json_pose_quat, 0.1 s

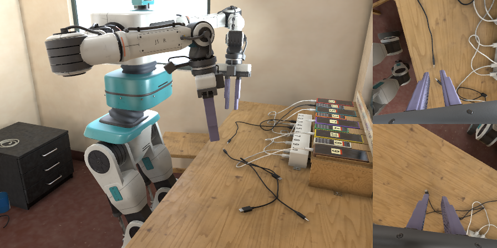R 437 -312 212, 18 0 -98, -34 94 -6, 30. L 377 120 146, 5 -18 -98, 100 1 4, 25. Base. Camera 663 -1071 557, -35 86 -37, 93 37 0
{"right": {"position": [0.437, -0.312, 0.212], "rotation": [0.090, -0.174, 0.981, -0.016], "gripper": 0.030}, "left": {"position": [0.377, 0.120, 0.146], "rotation": [0.081, 0.703, 0.705, -0.049], "gripper": 0.025}, "base": [0.000, 0.000, 0.000]}

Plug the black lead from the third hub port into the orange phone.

{"left": {"position": [0.379, 0.115, 0.109], "rotation": [0.091, 0.703, 0.700, -0.086]}}
